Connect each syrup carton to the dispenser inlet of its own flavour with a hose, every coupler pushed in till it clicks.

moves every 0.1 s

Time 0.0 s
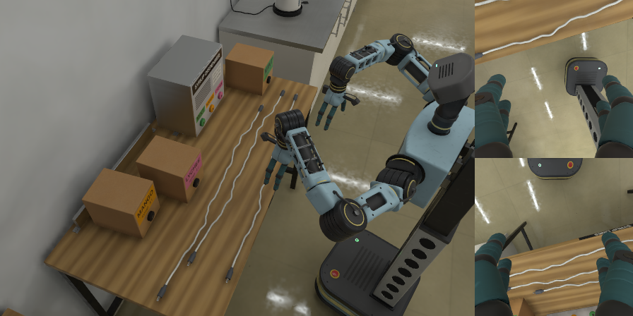C549 R594756525500600500438500421112t519434631i519566631m481566631r481434631e656712568 L541745447500600500562500579112t519566631i519434631m481434631r481566631e573713381

R502500500 L502499500
B502500501
B508501503
B515503507
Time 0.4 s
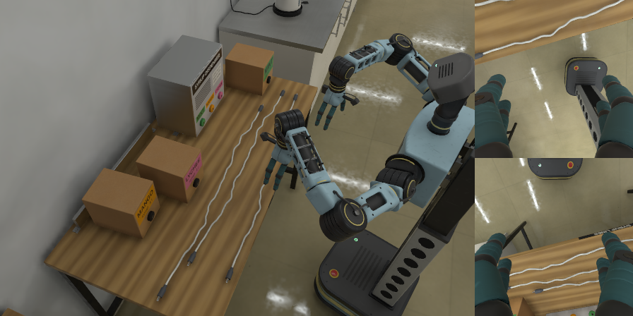C549 R593756525500600500439500421112t519434631i519566631m481566631r481434631e655712569 L540745447500600500561500579112t519566631i519434631m481434631r481566631e572713381

B523504511
B531506514
R499500501 B538507517
B543508519
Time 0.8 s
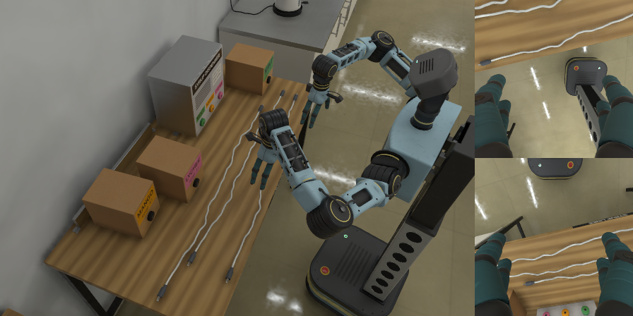C549 R577756528500600500442500418112t519434631i519566631m481566631r481434631e639712574 L528745448500600500558500582112t519566631i519434631m481434631r481566631e564713383

B548509521
B552510523
B555510525
B557510526
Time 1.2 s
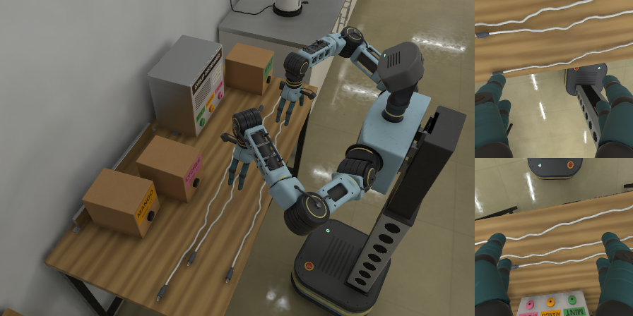C549 R552756531500600500448500414112t519434631i519566631m481566631r481434631e612712581 L509745448500600500552500586112t519566631i519434631m481434631r481566631e550713386

B559511527
R502499500 B559511527
B557511526
B554510524
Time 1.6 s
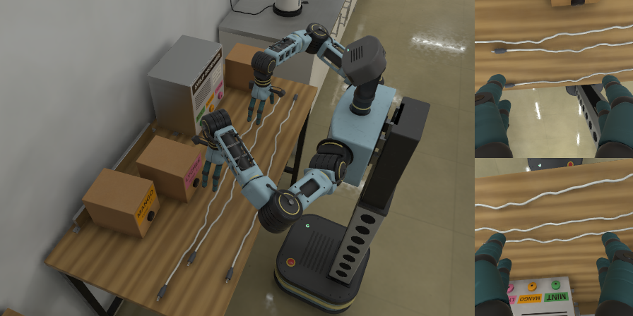C549 R524756533500600500455500411112t519434631i519566631m481566631r481434631e580712587 L487745446500600500545500589112t519566631i519434631m481434631r481566631e533713388

B551510523
B547509521
B542508519
B535506516
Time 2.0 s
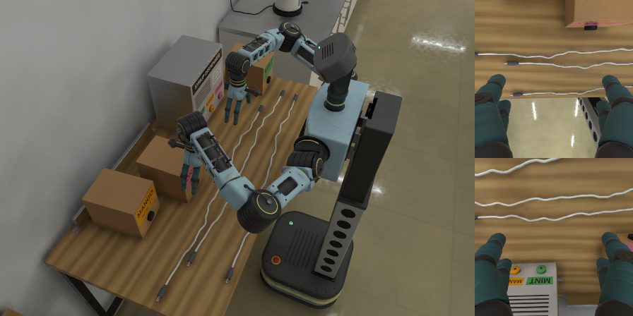C549 R502756532500600500461500408112t519434631i519566631m481566631r481434631e554712590 L471745444500600500539500592112t519566631i519434631m481434631r481566631e520713388

B529505513
B521504510
B514502506
hold
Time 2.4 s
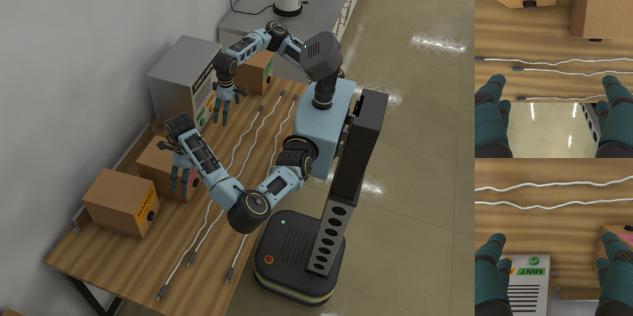C549 R493756532500600500463500407112t519434631i519566631m481566631r481434631e541712591 L464745442500600500537500593112t519566631i519434631m481434631r481566631e514713388

hold
hold
hold
hold
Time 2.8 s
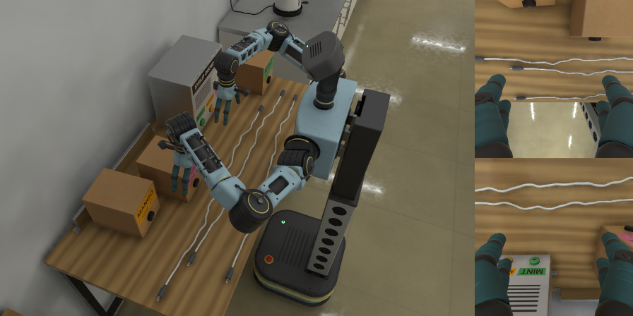C549 R494756532500600500463500407112t519434631i519566631m481566631r481434631e541712591 L465745443500600500537500593112t519566631i519434631m481434631r481566631e513713388

hold
hold
hold
hold
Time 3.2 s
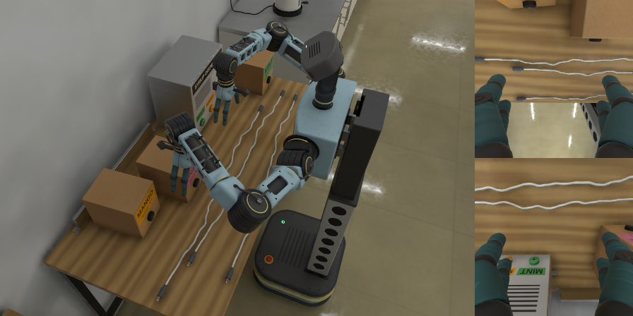C549 R493756532500600500463500407112t519434631i519566631m481566631r481434631e541712591 L464745443500600500537500593112t519566631i519434631m481434631r481566631e513713388

R508502507500503500500t500511500i500490500m500490500r500510500 L504503497500503500500t500489500i500511500m500511500r500489500
R514506516500507500500t500512500i500488500m500488500r500512500 L507508493500507500500t500488500i500512500m500512500r500488500
R525512529500514500500t500511500i500489500m500489500r500511500 L511514487500512500500t500489500i500511500m500511500r500489500
R534516539501519500500t500510499i500490499m500490499r500510499 L516519482500517500500t500489499i500511499m500511499r500489499
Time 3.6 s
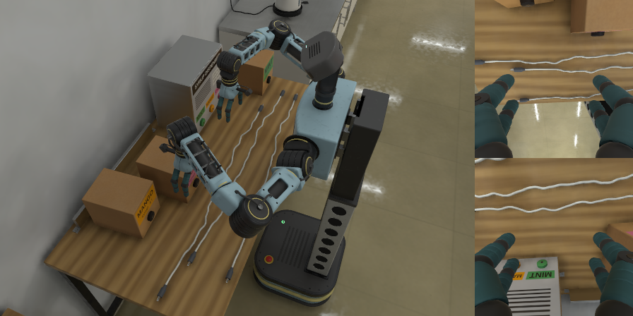C549 R498759537500600500455500411092t519446631i519554632m481554632r481446632e544713596 L466748440500600500545500590092t519554631i519445631m481445631r481555631e514716386

R543520549501524500500t500511500i500489500m500489500r500511500 L520525476499522500500t500489500i500511500m500511500r500489500
R548523554501527500500t500511500i500489500m500489500r500511500e554512545 L523530471499526500500t500488500i500511500m500511500r500489500
R550524558501529500500t500512500i500489500m500489500r500511500e563514544 L524534467499529500500t500488500i500512500m500512500r500488500e526553485
R551525559501529500500t500512500i500489500m500489500r500511500e569516539 L525536465499530499500t500488500i500512500m500511500r500488500e533546486
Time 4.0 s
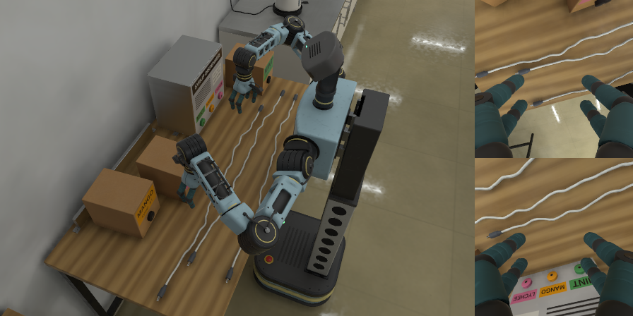C549 R512766554499600501431500428066t519460631i519542631m481542631r481458631e560717610 L473758431500600501568500573065t519539631i519458631m481458631r481542631e519733381

R552525560501529500500t500511500i500489500m500489500r500511500e574519533 L526536463498530499500t500490500i500511500m500511500r500489500e541537486
R552525560501529500500t500505500i500490500m500490500r500510500 L527536462497530500500t500495500i500505500m500505500r500495500e546531488
R553525560501530499500t500503500i500495500m500495500r500505500 L527535463498530500500t500497500i500505500m500505500r500495500e550525490
R552525559501530499500 L526536464498530500500t500496499i500505499m500505499r500495499e553518492
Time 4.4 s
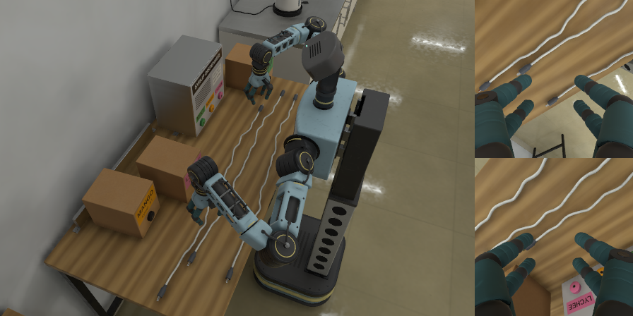C549 R528774574499600501412500453049t519468631i519533631m481533631r481467631e584723620 L481769420500600499588501547049t519532631i519466631m481466631r481534631e534744377

R553525559502530499500t500508498i500491498m500491498r500509498 L526536464498530499500t500487497i500520496m500520496r500480496e555511494
R554526558502530499500t500501500i500498500m500498500r500502500 L526536464498531499500t500495499i500508499m500508499r500492499e557503496
R555526556502530500500t500499500 L526536464498531500500t500503501i500498501m500498501r500502501e559497499
R557526554502530500500 L526535464498531500500e558487501
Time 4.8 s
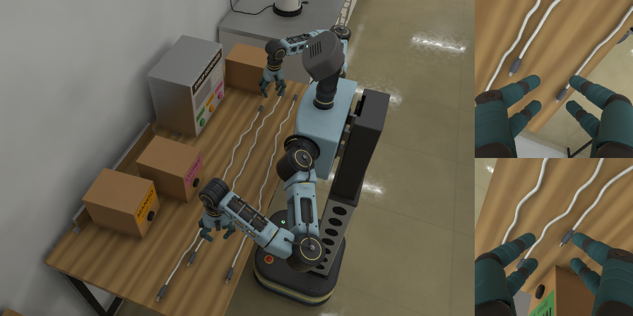C549 R544782592499600502401500484044t519470631i519530631m481530631r481470631e612732619 L489781408500600498599501515037t519527631i519474631m481474631r481526631e552747376

R559525552502530500500r500498500 L525535464498530500500i500493501m500493501r500507501e555485504
R561525549501530499500i500501500m500501500 L525534465498530500500
R560524544501528499500 L522531468499527500500
R557522537502526499500 L519527472499523500500
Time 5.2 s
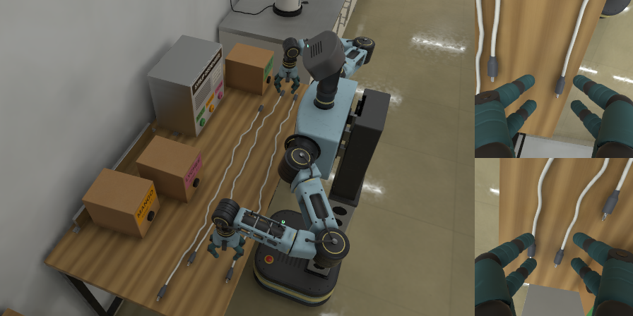C549 R562790607500600502401500516046t519469631i519531631m481531631r481469631e636738606 L496792397499600497599501484045t519531631i519469631m481469631r481531631e568743377

R547518528502521499500e541507460 L515521479499518500500
R536513520502516499500e528507469 L511515485499513500500
R522508512e516504481 L506509491499508500500
R511504507
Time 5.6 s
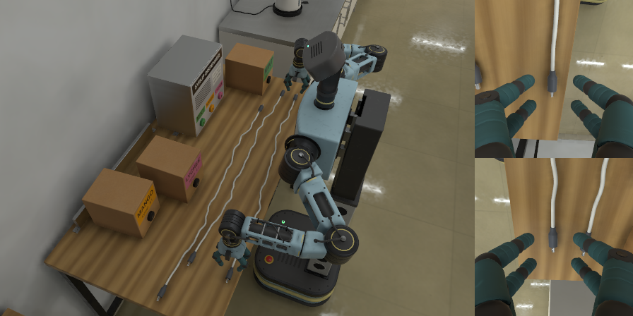C549 R574794613501600504405500532046t519469631i519531631m481531631r481469631e647740595 L500797393498600496595500470045t519531631i519469631m481469631r481531631e575743380

hold
hold
L500500500
hold
R500504500t500505500i500495500m500495500r500505500 L500504500t500495500i500505500m500505500r500495500
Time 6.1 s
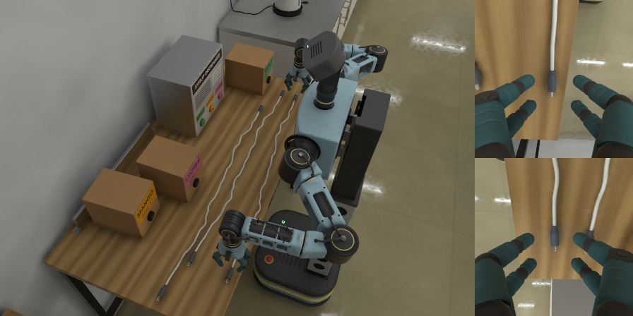C549 R574794614501600504405500532046t519469631i519531631m481531631r481469631e648740594 L500797392498600496595500469045t519531631i519469631m481469631r481531631e575743380

R500511500 L499510500
R500522500t500505500i500494500m500494500r500505500 L499518501500501500500t500495500i500505500m500505500r500495500
R500531500t500505500i500494500m500494500r500505500 L499526501t500495500i500505500m500505500r500495500
R499536500t500505500i500494500m500494500r500505500e497499504 L499530501t500495500i500505500m500505500r500495500
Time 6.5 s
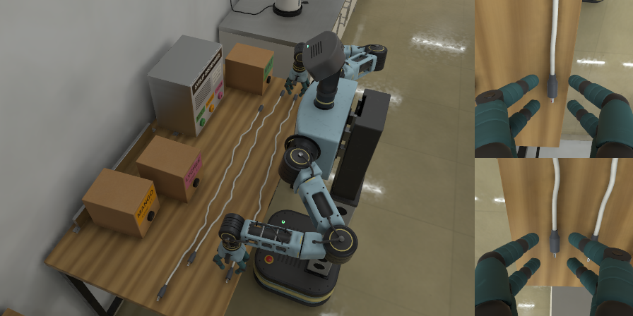C549 R574801614502600504405500532033t519476631i519524631m481524631r481475631e647739595 L499803393498600496595500468033t519524631i519475631m481475631r481525631e575743380

R500536500t500505500i500494500m500494500r500505500e497501504 L499530501t500495500i500505500m500505500r500495500e494493497
R500531500t500505500i500494500m500494500r500505500 L499527500500500500500t500495500i500505500m500505500r500495500e492490496
R500526500t500505500i500494500m500494500r500505500 L500523500t500495500i500505500m500505500r500495500e493493497
R500519500t500505500i500494500m500494500r500505500 L501517500t500495500i500505500m500505500r500495500
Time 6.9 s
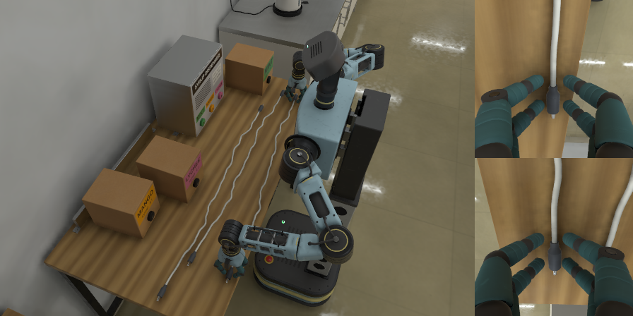C549 R574811614502600504405500533020t519482631i519518631m481518631r481480631e646739596 L499812393499600496595500468021t519518631i519481631m481480631r481519631e573740379

Rt500505500i500494500m500494500r500505500 L501510500t500495500i500505500m500505500r500495500
Rt500505500i500494500m500494500r500505500 Lt500495500i500505500m500505500r500495500
Rt500505500i500495500m500499500r500501500 Lt500495500i500505500m500505500r500495500
Rt500505500i500494500 Lt500495500i500505500m500501500r500499500
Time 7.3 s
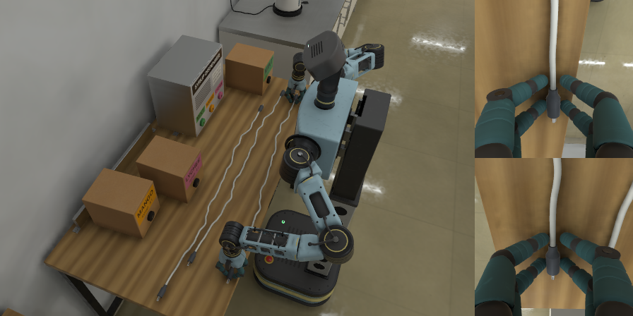C549 R574812614500600504405499532011t519488631i519515632m481515632r481482632e646739597 L500812392499600496595500468012t519514631i519486631m481483632r481516632e573740378

Rt500505500i500494499 Lt500494500i500505500
Rt500505500i500493499m500499499 Lt500494500i500505500
Rt500505500 Lt500494500i500505500
R500503500t500505500i500494500 Lt500494500i500505500
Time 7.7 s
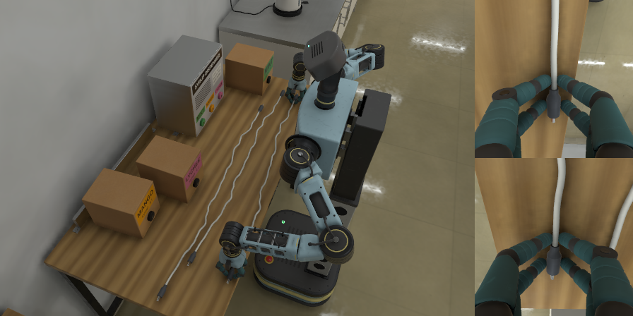C549 R574812614500600504405499532005t519492631i519513632m481516632r481482631e646739597 L500812392499600497595500468005t519511632i519489632m481483632r481516632e572740378

Rt500506500 Lt500493499i500506499m500500499
R499504500t500506499i500493499 Lt500493499i500507499
Rt500502499i500492499 Lt500492499i500508499
Rt500510496i500485494m500488496r500512496 Lt500490495i500513494m500511496r500488495
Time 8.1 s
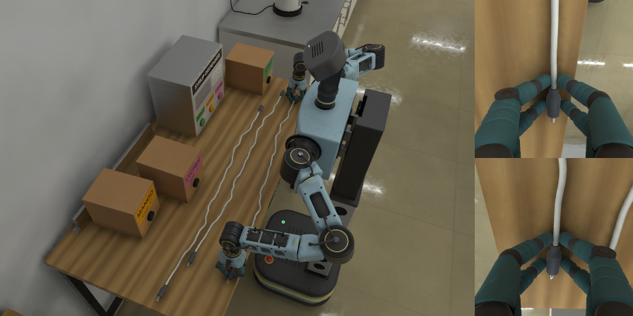C549 R574812614500600504405499532005t519492632i519513633m481516632r481483631e646739597 L500812392499600497595500468004t519510633i519490633m481483631r481516631e572740378

Rt500520489i500470483m500472486r500527487 Lt500479488i500529483m500528487r500472486
Rt500529481i500459470m500461474r500539475 Lt500470480i500541469m500540475r500460474
Rt500531479i500457467m500460471r500540472 Lt500468480i500542467m500540473r500460472
Rm500460471r500539473 Lt500468480
Rt500530480
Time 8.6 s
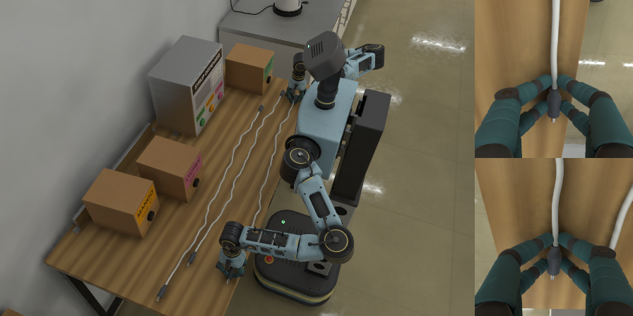C549 R574812614500600504405499532003t518493632i519512632m481514631r481486630e646739597 L500812393499600497595500468003t519510632i519491632m481487630r481514631e573740378

R500499500 L498498501
R500489500 L498488501
R497477500500498499500 L497476504500502500500
R494465498500495500500 L497464510500506500500
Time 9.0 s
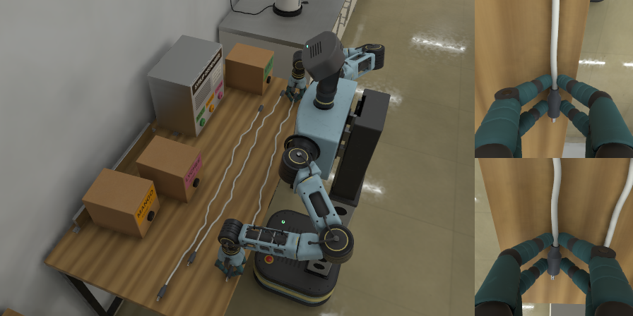C549 R573808614501600504405500532003t518493632i519512632m481514631r481486630e646739596 L499808393499600496594500467003t519510632i519491632m481487630r481514631e573740378

R483466495501488500500e492501509 L495466523500514500500e493499497
R469477491501477500500 L491478540500525500500
R454488488502468500500 L486491554500534500500
R446497486501463500500 L484499563500539500500
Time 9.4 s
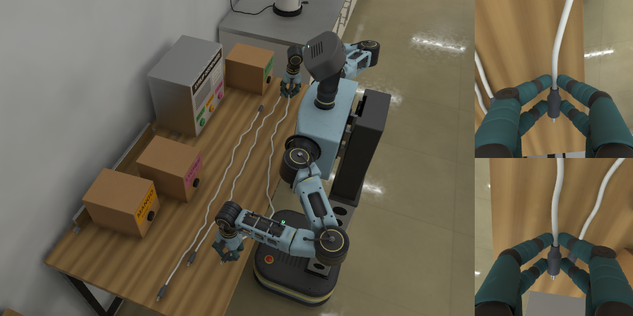C549 R564801611500600506400499507003t518493632i519512632m481514631r481486630e641739602 L496801405498600496582500443003t519510632i519491632m481487630r481514631e568739377

R442500485501461501500 L484502566500541500500e445497491
R441501486501460501500 L485502567500542500500e439498493
R441501487501459502500 L487501567501542501500e433498500
R440500489501459502500 L489501567501542500500e429495504
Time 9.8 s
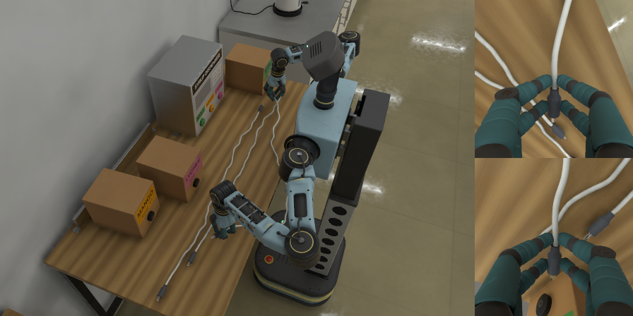C549 R545801607497600506407499464003t518493632i519512632m481514631r481486630e624736614 L491802427496600497549499413003t519510632i519491632m481487630r481514631e549738374

R439500490501459502500 L492500568501542500500e427493510
R438500491502459502500 L495500568501542500500e426493518
R437500492502459502500 L499499568501542500500
R437500491502459502500 L502498568501542500500
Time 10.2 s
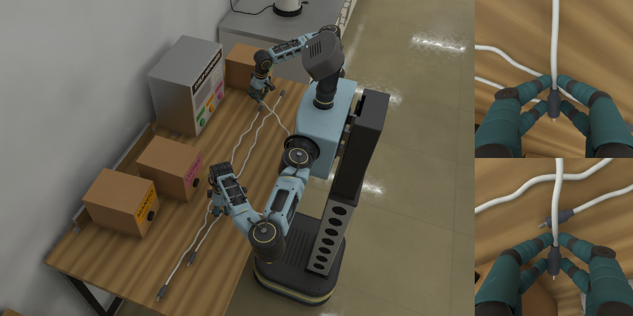C549 R525802604494600505432500427003t518493632i519512632m481514631r481486630e604733620 L489802448496600499505499400002t519510632i519491632m481487630r481514631e525736379

R438501492502462502500 L502498565501540500500
R441502493501467502500e442493498 L498499561501536500500
R448503498501476502500 L491500551501528500500
R458503503 L483502536501517500500
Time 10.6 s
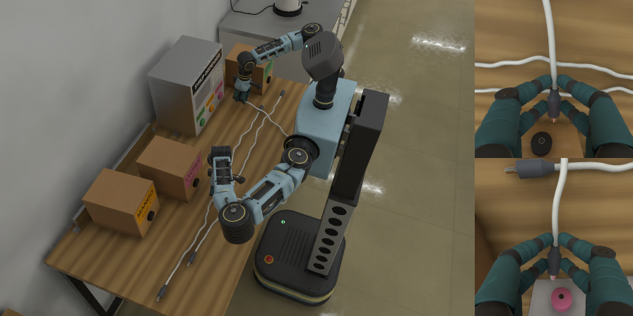C549 R506803602491600504460500408003t518493632i519512632m481514631r481486630e585731621 L487802467496600501467499406002t519510632i519491632m481487630r481514631e505733391

R471503506500493501500 L482503521
L488502510
R494500502500499501500 L494501504501501501500
hold
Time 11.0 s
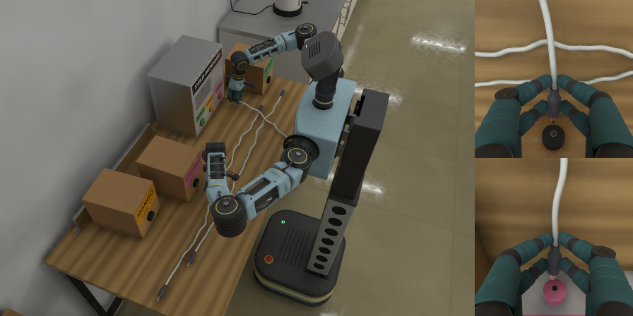C549 R501803603491600503464500407003t518493632i519512632m481514631r481486630e579731620 L483803471496600501463500407002t519510632i519491632m481487630r481514631e499733396

hold
hold
R494499503501497501500 L493499503501499500500
R487499506501494501500 L487499506
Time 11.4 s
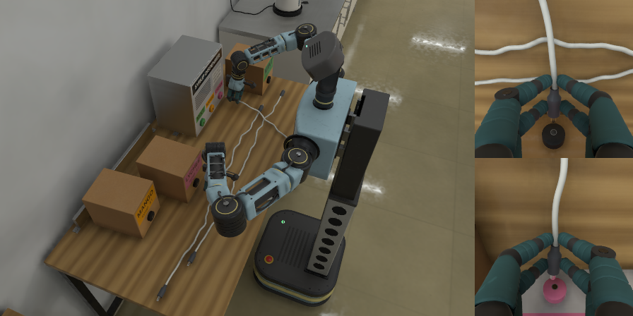C549 R500803604490599504465500406003t518493632i519512632m481514631r481486630e578731619 L482802471496600502463500407002t519510632i519491632m481487630r481514631e499733396

R483499508 L482499508500498501500e490494513
R482499508 L480500509500499501500e489495513
R483499507500498500500 L481500509
R484499507 L482500508
